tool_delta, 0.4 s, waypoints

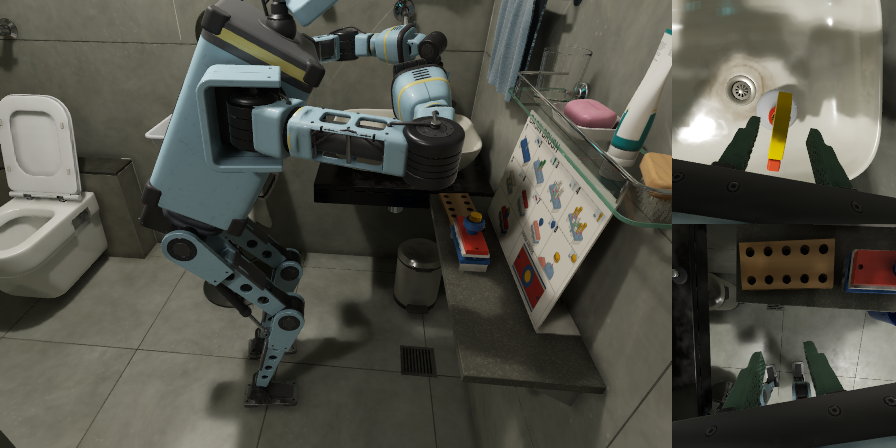R 210 442 933, 20 98 4, 19 0 -98, 44. L 324 451 1369, 13 97 21, 91 -3 -40, 52. Base. Camera 603, 0 57 82, 100 -1 0

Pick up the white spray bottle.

R500500500 L501499537505501496460 B500500500
